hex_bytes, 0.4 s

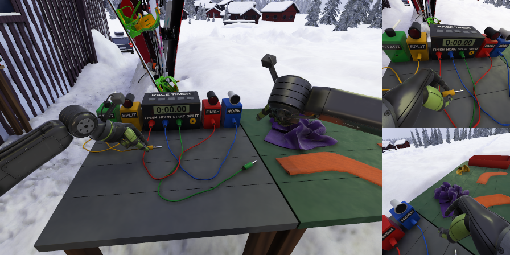R 239 280 508, -25 76 60, 93 1 37, 19, tips 15 23 124, 15 70 125, 7 44 74, -10 40 66, -21 39 60. L -149 377 473, 65 76 -2, 18 -19 -97, 2, tips 15 -36 123, 16 -60 124, 7 -45 62, -10 -43 56, -22 -42 51. Base. Camera 1219, 0 54 84, 100 0 0

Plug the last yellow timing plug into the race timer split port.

800800800800800800CD58008008008008008008008008008008008008008008008477427889DD8B84F5FFF800800800800800800800800800800800800800800800800800800
